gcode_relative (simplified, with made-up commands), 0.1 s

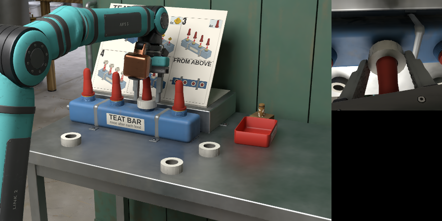R 711 35 106, -23 -8 -97, 30 -95 0, 55. Camera -518 -839 583, 79 52 -32, 55 -84 -1

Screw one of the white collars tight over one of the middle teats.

G91 G1 X0.0 Y-0.2 Z0.0 A0.0 B0.0 C0.0 S47.5
